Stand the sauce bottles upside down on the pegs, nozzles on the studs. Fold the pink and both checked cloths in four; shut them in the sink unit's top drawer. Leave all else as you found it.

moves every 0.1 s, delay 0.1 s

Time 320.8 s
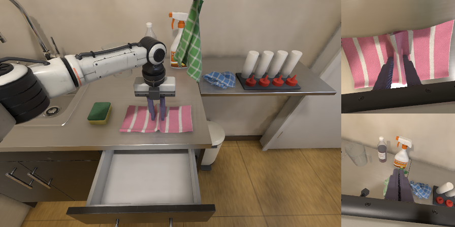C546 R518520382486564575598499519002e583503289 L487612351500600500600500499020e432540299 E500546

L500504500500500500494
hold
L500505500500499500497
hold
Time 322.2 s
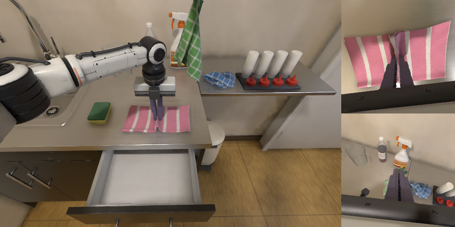C546 R518520382486564575598499519002e583503288 L487612351500600500600500500004e432540299 E500546

L499487499
L499483499
L500481499
L500479498
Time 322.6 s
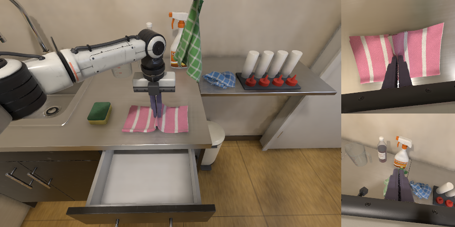C546 R518520382486564575598499519002e583503288 L487606350500600500600500500004e432537299 E500546

L500478498
L500478499
L500479499
L500479498
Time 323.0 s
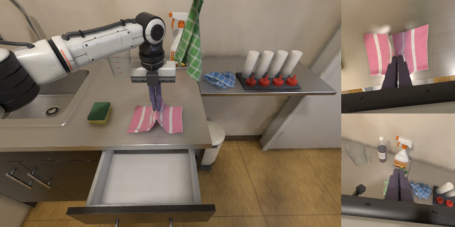C546 R518520382486564575598499519002e583503288 L487596350500600500600500500004e431533299 E500546

L500479498
L500479498
L500479499e502485499
L500480498e502486499
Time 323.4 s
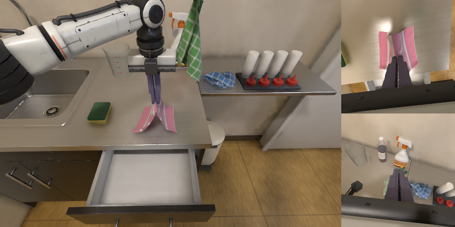C546 R518520382486564575598499519002e583503288 L487585349500600500600500500004e431527299 E500546

L500482495
L499485491
L498488487
L498492484
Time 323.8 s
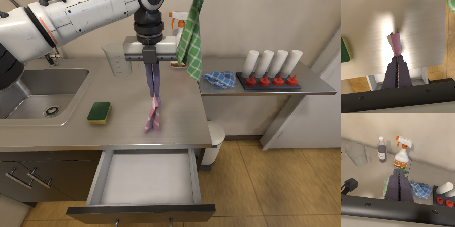C546 R518519382485564575598499520002e583503288 L487578345500600500600500500004e429524298 E500546

L498496481
L497498478
L497500475
L497501474
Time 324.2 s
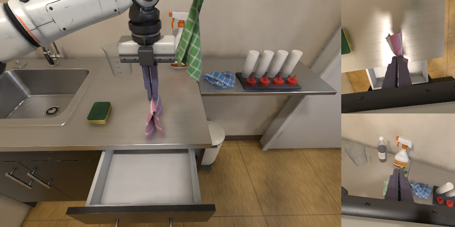C546 R518519382485564575598499520002e583503288 L486577337500600500600500500004e422524297 E500546

L497501474
L497501474e487496496
L498501474e488496496
L497500474e490500497
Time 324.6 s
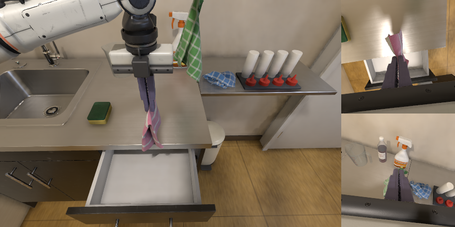C546 R518520382485564575598499520002e583503288 L484578325500600500600500500004e416523295 E500546

L497500475
L497501475
L497501474
L498501474
